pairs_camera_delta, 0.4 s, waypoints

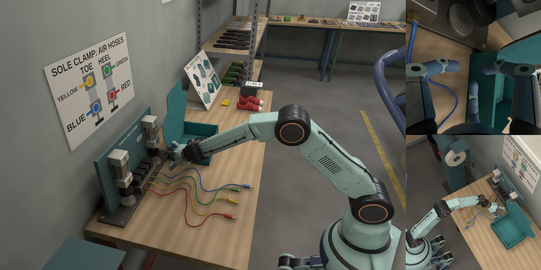R -121 101 1210, -40 16 90, 53 -76 38, 40, tips 0 -34 135, 22 13 133, -21 13 133. Base. Camera 810, 1 -83 -55

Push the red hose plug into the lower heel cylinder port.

position x=+0 y=+3 z=+3 rotation rx=+0.1 ry=-0.1 rz=+0.1 grip=-13 thumb thumb_x=+0 thumb_y=+5 thumb_z=-2 index index_x=-7 index_y=-4 index_z=+0 middle middle_x=+7 middle_y=-4 middle_z=+0
